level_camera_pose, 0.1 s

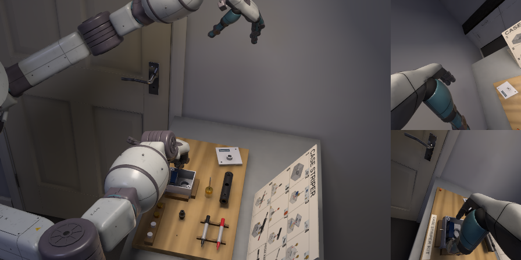R -3 1060 1092, 1 100 4, 53 -4 85, 44, tips 21 14 153, 21 102 155, 9 54 92. L 166 680 1332, -21 93 30, -97 -15 -21, 119, tips 21 14 152, 30 -130 154, 6 -130 154. Base. Camera 1157, 4 63 78, 100 -6 0
R499765523501600504553496585044t500500500i500500500m500500500 L541670583479593530403485479119t500500500i500500500m500500500 B500500500

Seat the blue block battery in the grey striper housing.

R499766522500600506533494594044i500499500m500500501 L542670583
